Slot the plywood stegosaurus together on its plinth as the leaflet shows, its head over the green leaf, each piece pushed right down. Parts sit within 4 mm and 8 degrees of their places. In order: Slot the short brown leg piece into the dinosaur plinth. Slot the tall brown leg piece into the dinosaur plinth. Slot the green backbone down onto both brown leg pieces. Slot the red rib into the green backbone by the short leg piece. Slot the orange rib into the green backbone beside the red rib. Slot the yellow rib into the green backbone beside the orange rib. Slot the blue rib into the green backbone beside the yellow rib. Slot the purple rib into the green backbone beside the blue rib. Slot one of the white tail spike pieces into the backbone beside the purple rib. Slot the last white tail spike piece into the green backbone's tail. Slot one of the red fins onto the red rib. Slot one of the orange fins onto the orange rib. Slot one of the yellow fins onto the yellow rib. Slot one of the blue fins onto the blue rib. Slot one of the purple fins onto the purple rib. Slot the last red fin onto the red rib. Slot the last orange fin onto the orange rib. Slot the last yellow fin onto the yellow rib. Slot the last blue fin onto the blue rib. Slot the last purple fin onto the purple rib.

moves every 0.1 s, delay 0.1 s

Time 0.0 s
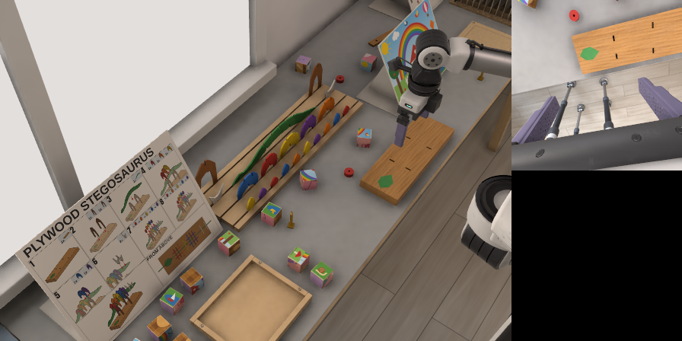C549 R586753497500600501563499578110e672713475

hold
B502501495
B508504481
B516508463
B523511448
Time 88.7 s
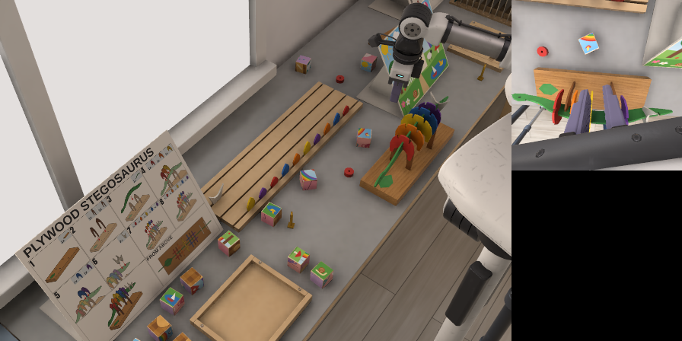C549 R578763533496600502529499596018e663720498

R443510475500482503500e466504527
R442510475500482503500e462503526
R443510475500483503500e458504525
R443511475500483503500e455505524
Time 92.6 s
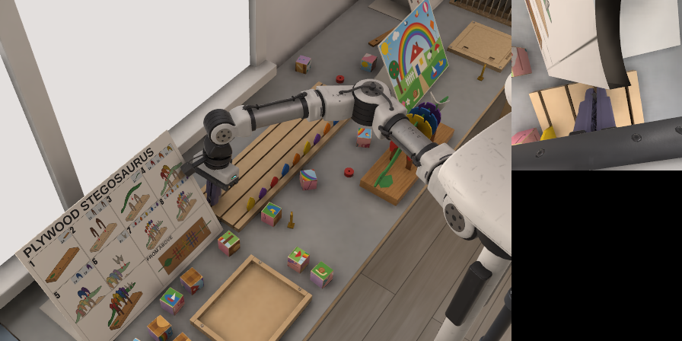C549 R466799483487598484422500563003e563742511

R505447503500501500500e505474500
R521452510500506500500e522475508
R539466518500512500500e540480516
R551477524500515500500e552485519
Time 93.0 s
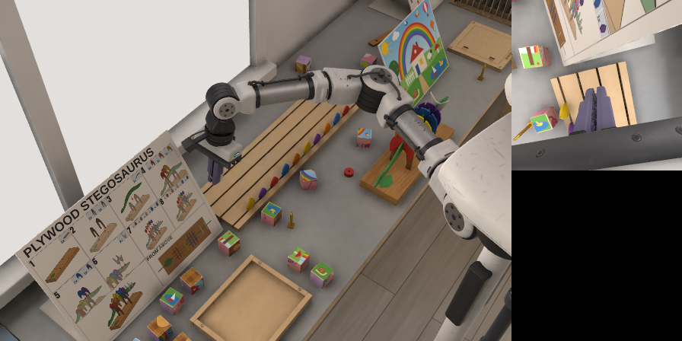C549 R472779486485598485426499567003e572732514

R555483526499516499500e557489517
R557487526499517499500e562492514
R557488527499517499500e562492509
R557488527500517499500e562491504
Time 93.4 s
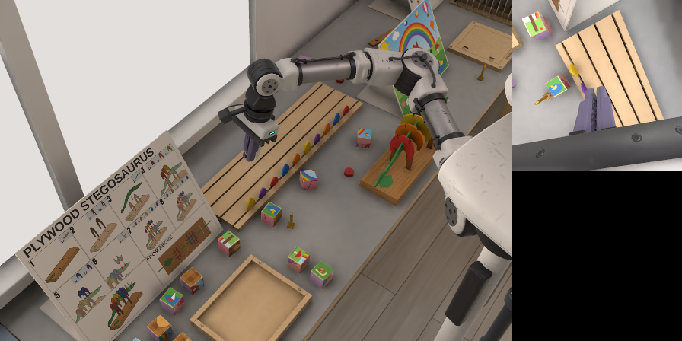C549 R496772497482598489444499583003e598727520

R557488527500517499500e562493500
R557488527500517500500e562496496
R557489527499517500500e561496491
R557489527499517499500e558497487
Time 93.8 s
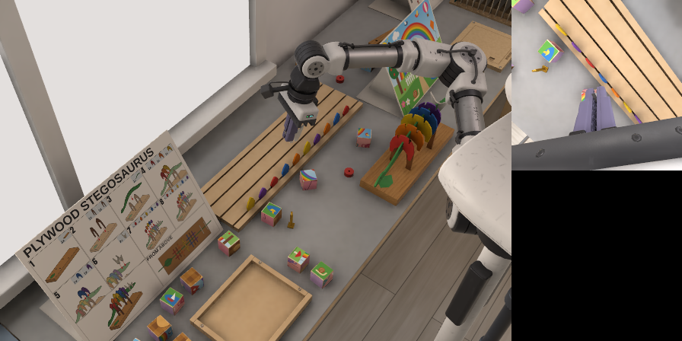C549 R520766508479598494467499594003e624725518

R557488527500517499500e555499484
R557489527500517499500e555498480
R557489527500517500500e551499477
R556489528500517500500e547500475
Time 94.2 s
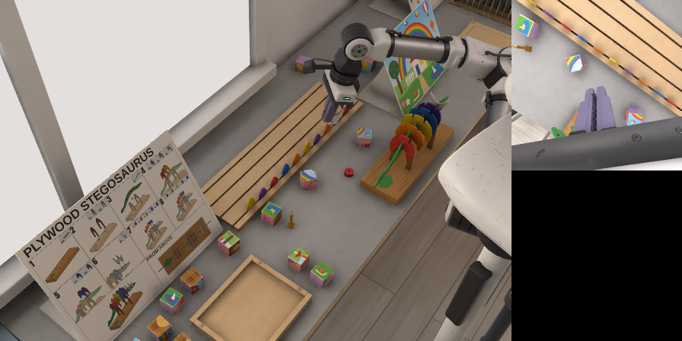C549 R545762520479598499492500600003e648725510

R556490527500516499500e543501474
R557490527500516499500e540500472
R557490527500517500500e536502472
R557490528500517500500e532501472
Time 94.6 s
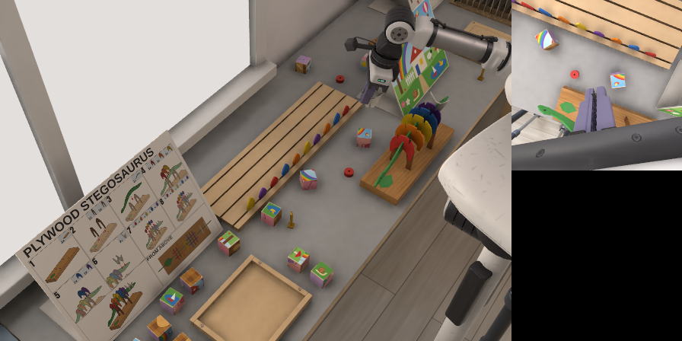C549 R572757533479598505519500598003e665725498

R557490528500517500500e528501473
R557492527500517499500e524500474
R558495527500517499500e520499476
R558499528500517499500e518502478
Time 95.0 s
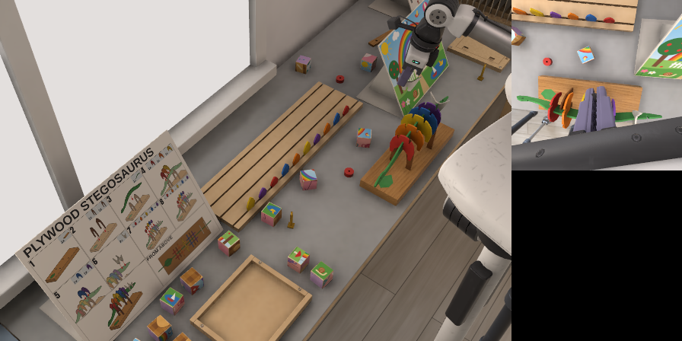C549 R594753543480598509540500591003e676726487

R556507527500517500500e516507481
R547525522500514500500e515516484
R536540517501510500500e513520487
R520543510501506499500
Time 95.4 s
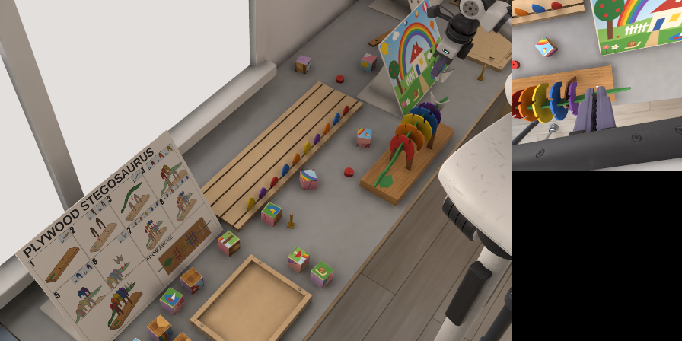C549 R616760553483598512560500580003e683732479

R507535503
R500520500
R499507500
hold
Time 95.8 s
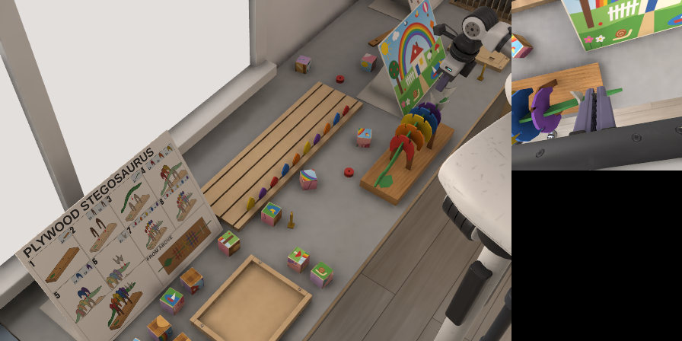C549 R619772555484598514563499578003e684737478

hold
R500500500
R500502500
R500505499500501500500
R500506499
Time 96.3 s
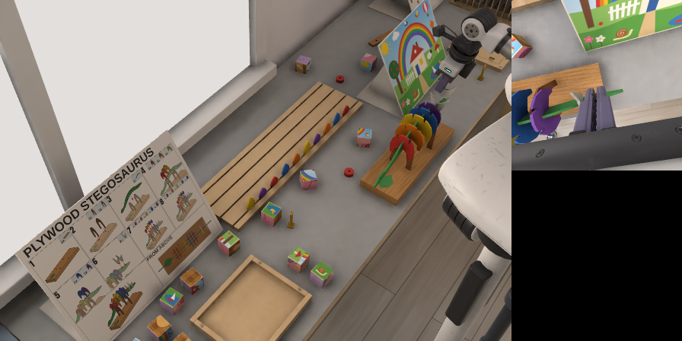C549 R619773554484598514563499578003e684737478

R500506500
R500506500
R500506500
R500506500
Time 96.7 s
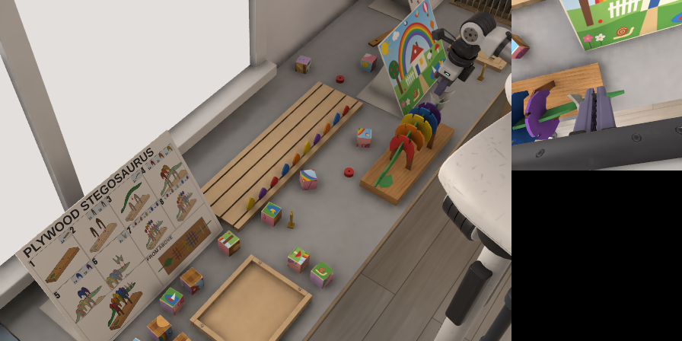C549 R619776554484598514563499577003e685739478

R500506500
R500506500
R500505500e501499498
R500505500
